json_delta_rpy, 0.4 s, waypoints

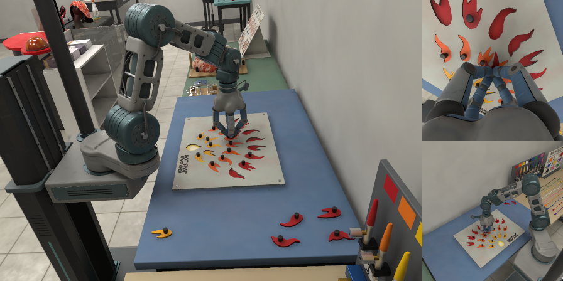R 454 144 59, -1 0 -100, 8 -100 0, 6, tips 0 -13 156, 13 0 157, 0 12 157, -12 0 157. Base. Camera 459 -831 642, -7 84 -53, 100 2 -9

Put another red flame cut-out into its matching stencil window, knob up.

{"arm": {"position": {"x": 2.0, "y": 114.6, "z": 0.2}, "rotation": {"roll": 0.4, "pitch": -0.2, "yaw": 0.1}, "grip": 0.00, "thumb": {"thumb_x": 0.0, "thumb_y": 8.8, "thumb_z": -4.7}, "index": {"index_x": -15.9, "index_y": 0.0, "index_z": -9.1}, "middle": {"middle_x": 0.0, "middle_y": -15.7, "middle_z": -9.0}, "ring": {"ring_x": 16.8, "ring_y": 0.0, "ring_z": -9.5}}, "base": {"forward": -0.1, "left": 0.0, "turn_left": 0.0}}
